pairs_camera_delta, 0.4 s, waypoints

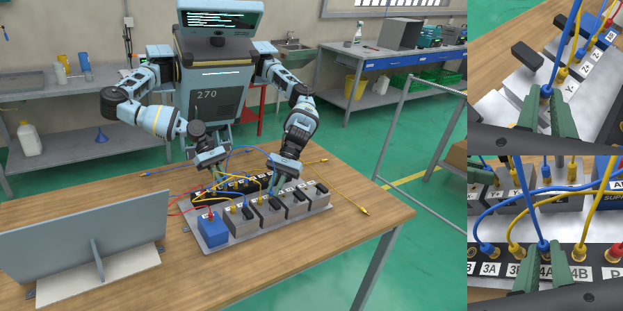R -35 94 1028, 47 87 -15, -76 31 -57, 14. L 127 119 967, -44 87 -23, -85 -31 43, 14. Base. Camera 696, 4 -85 -52

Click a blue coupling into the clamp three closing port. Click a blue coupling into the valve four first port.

R: position x=-1 y=+19 z=+12 rotation rx=+1.4 ry=-0.3 rz=+0.7 grip=-14 | L: position x=-1 y=+20 z=+11 rotation rx=+1.1 ry=+0.8 rz=-0.6 grip=-14 | base forward=+0 left=+0 turn_left=+0.0
